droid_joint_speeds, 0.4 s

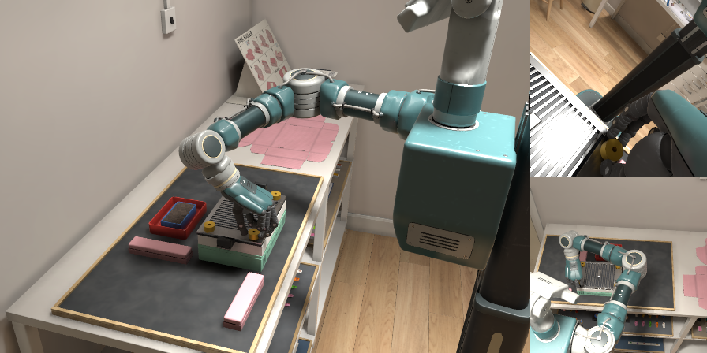R joints 90 14 -97 89 120 -104 -122, 405 24 113, 0 -1 -100, -94 -34 0, 23, tips 15 25 125, 24 63 126, 6 62 126, -10 40 66, -21 39 60. Torso joints 651. Base. Camera 20 855 743, 35 -81 -48, -91 -41 2

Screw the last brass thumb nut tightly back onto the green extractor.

[-0.01, 0.00, 0.00, -0.01, 0.00, 0.00, -0.01, 0.95, 0.002, 0.030, -0.007, -0.002, -0.016, -0.004, 0.000, -0.002, -0.005, 0.000, 0.000, -0.007, 0.002, 0.000, -0.008, 0.000, 0.000, 0.000, 0.000]
